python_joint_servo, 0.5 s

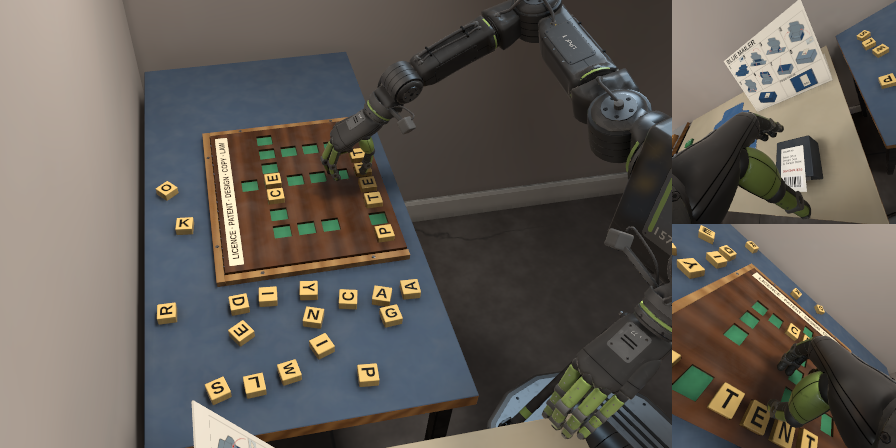R joints 66 112 -86 104 82 -34 19, 321 -604 69, 0 0 -100, 94 -34 0, 42, tips 15 18 124, 23 75 125, 6 75 125, -10 41 61, -22 40 55. L joints 105 36 -84 129 71 -95 92, 400 79 222, 1 0 -100, -100 0 -1, 96, tips 15 12 123, 21 -106 124, 4 -106 125, -13 -107 122, -28 -104 102. Torso joints 363. Base. Camera 934 306 1016, -38 -59 -71, -85 53 0
right.servo_j([1.154, 1.957, -1.503, 1.818, 1.432, -0.597, 0.340])
right.gripper.move(0.042)
right.move_thumb(0.015, 0.018, 0.124)
right.move_index(0.023, 0.075, 0.125)
right.move_middle(0.006, 0.075, 0.125)
right.move_ring(-0.010, 0.041, 0.061)
right.move_little(-0.022, 0.040, 0.055)
left.servo_j([1.832, 0.628, -1.469, 2.256, 1.242, -1.664, 1.599])
left.gripper.move(0.096)
left.move_thumb(0.015, 0.012, 0.123)
left.move_index(0.021, -0.106, 0.124)
left.move_middle(0.004, -0.106, 0.125)
left.move_ring(-0.013, -0.107, 0.122)
left.move_little(-0.028, -0.104, 0.102)
torso.move(0.363)
base.move(0.000, 0.000, 0.000)

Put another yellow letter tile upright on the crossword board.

right.servo_j([1.143, 1.639, -1.347, 1.923, 1.055, -0.876, 0.832])
right.move_thumb(0.015, 0.019, 0.124)
right.move_ring(-0.010, 0.040, 0.065)
right.move_little(-0.021, 0.039, 0.058)
